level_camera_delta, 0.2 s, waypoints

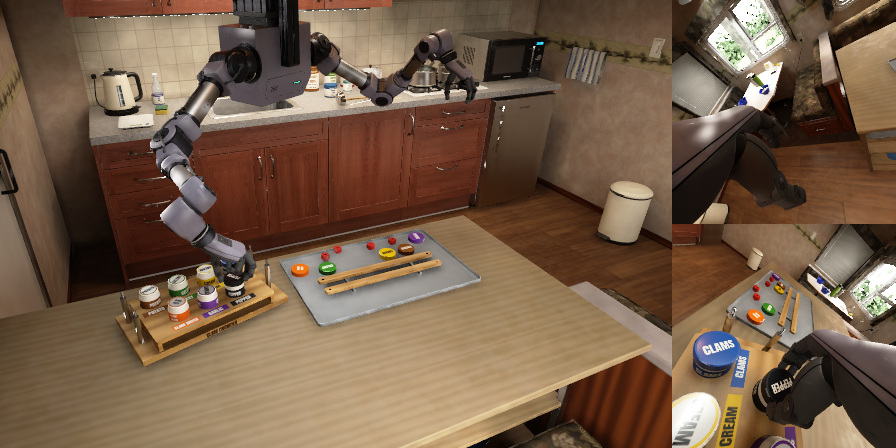R -264 731 1054, 0 100 0, 97 0 25, 46, tips 15 16 124, 23 77 125, 5 78 125, -12 42 56, -28 40 51. L 466 459 1849, 0 100 0, -82 0 58, 66, tips 15 -6 125, 24 -88 125, 5 -87 126, -11 -40 66, -27 -38 59. Base. Camera 1673, 0 48 88, 100 -1 0

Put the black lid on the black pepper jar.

R500502500500500500486t503526494i499486498m500487497r500500500l500500500 Lt500500500i500499500m500500499r500500499l500500500
